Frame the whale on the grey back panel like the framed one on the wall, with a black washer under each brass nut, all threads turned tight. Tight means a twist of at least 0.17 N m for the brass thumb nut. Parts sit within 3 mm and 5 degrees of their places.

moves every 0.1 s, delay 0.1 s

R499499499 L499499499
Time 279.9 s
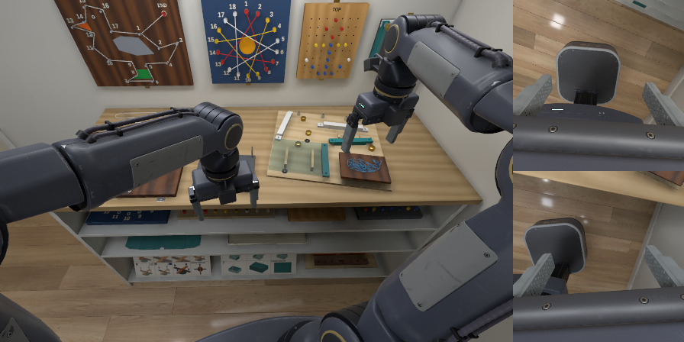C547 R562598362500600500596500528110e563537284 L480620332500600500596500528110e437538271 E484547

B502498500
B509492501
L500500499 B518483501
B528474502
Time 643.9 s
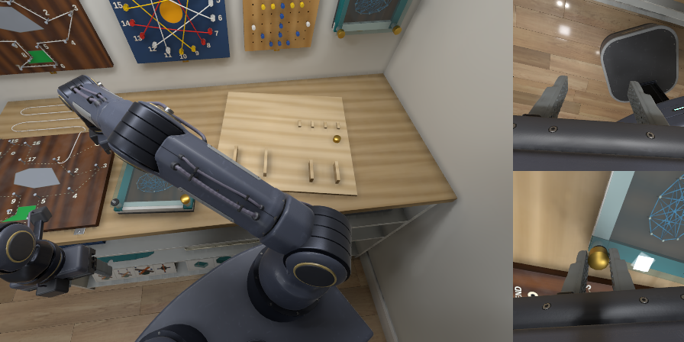C558 R398658364500600500522499403024e454578314 L406646275500600500596500526072e413534217 E464558

R501499499500534500500
hold
hold
hold
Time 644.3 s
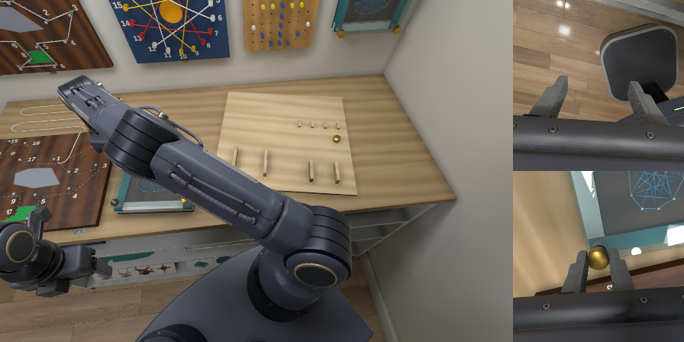C558 R398658364500600500493500400024e453579313 L406646275500600500596500526072e413534217 E464558

R502499500500498500510
R502499500500493500505
R502499500500475500500
R502499500500456500500
R501499499500445500500
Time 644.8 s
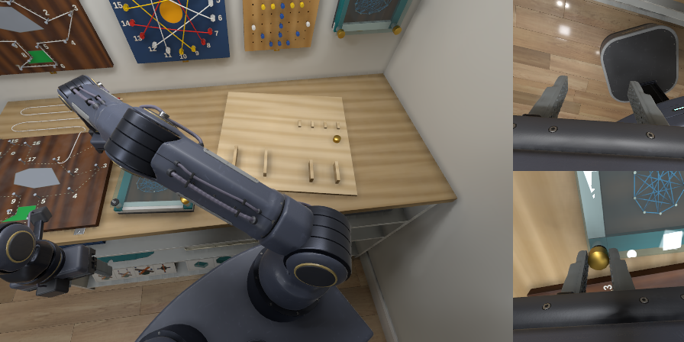C558 R398658364501600500516499401029e454578314 L406646275500600500596500526072e413534217 E464558

R501499499500444500500
R501499500500443501500
R501499500500444501500
R501499500500444500500e503500505
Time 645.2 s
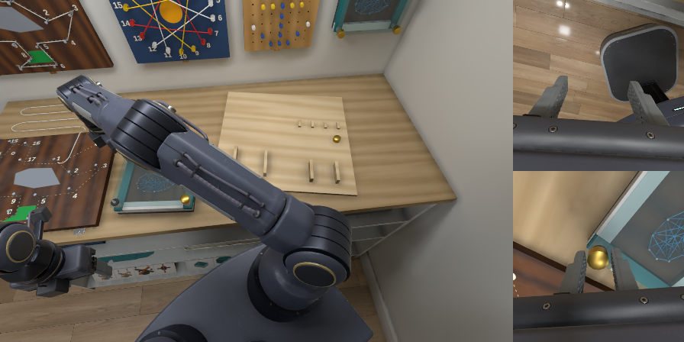C558 R398657364500600500582499443029e457577317 L406646275500600500596500526072e413534217 E464558

R501499499500445500500
R501500499500443500500
R502499500500444501500
R502499500500444500500
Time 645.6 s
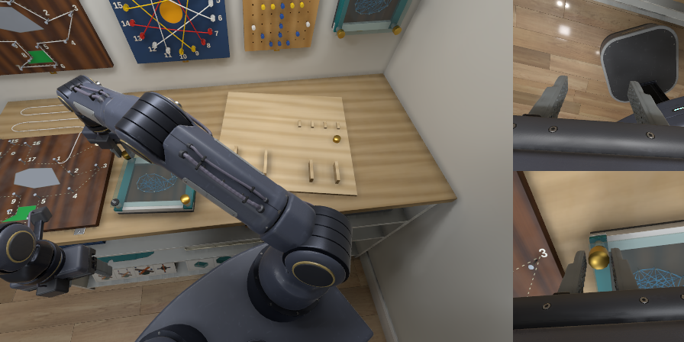C558 R397658364501600500598499519029e458576320 L406646275500600500596500526072e413534217 E464558

R501499500500445500500
R501499500500444500500
R501499500500443501500
R501499499500445501500
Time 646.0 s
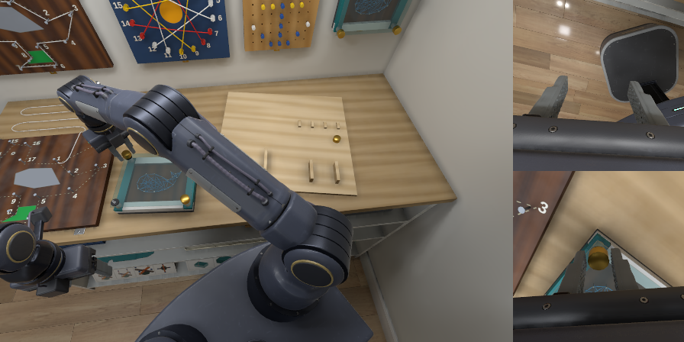C558 R398657364500600500554500584029e461575323 L406646275500600500596500526072e413534217 E464558

R502499500501445500500
R501499500501444500500
R501499500500443500500
R501499500500444500500
